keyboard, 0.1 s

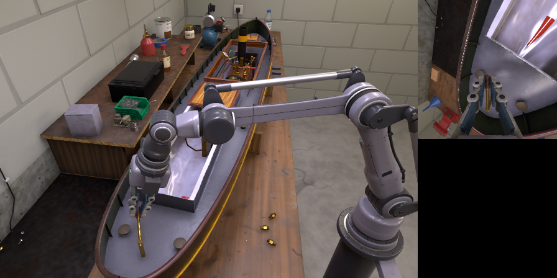R -164 520 434, -33 94 -3, 91 33 24, 11. Camera 1588, 0 59 80, 100 0 0

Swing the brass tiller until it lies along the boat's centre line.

> d3 f1 e2 x10
